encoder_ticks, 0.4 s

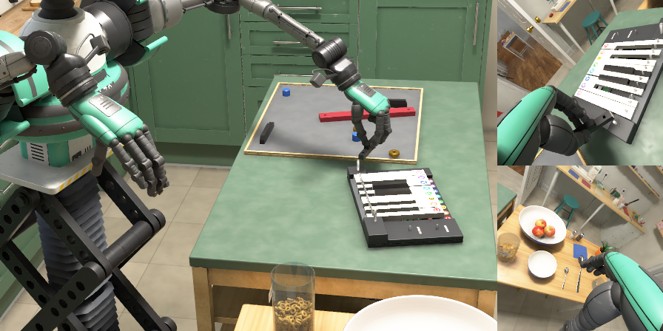R joints 55 94 -23 127 -92 80 -145, 402 -332 339, 1 0 -100, 100 1 1, 96, tips 15 -12 123, 21 106 124, 4 106 125, -13 107 122, -28 104 102. L joints 100 79 -113 98 71 -37 27, 528 406 88, 2 1 -100, -100 6 -2, 6, tips 15 -36 124, 24 -57 126, 7 -56 125, -10 -42 56, -22 -42 51. Torso joints 300. Base. Camera 1086 -1215 915, -42 78 -46, 89 45 -4
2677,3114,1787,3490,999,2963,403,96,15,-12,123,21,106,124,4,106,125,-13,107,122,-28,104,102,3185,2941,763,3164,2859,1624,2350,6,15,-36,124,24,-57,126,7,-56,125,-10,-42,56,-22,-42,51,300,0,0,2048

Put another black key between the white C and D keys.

2677,3113,1788,3489,999,2964,403,96,15,-12,123,21,106,124,4,106,125,-13,107,122,-28,104,102,3121,2764,831,3003,3203,1645,1872,0,17,-52,118,22,-49,122,6,-48,121,-10,-43,56,-21,-41,52,300,0,0,2048
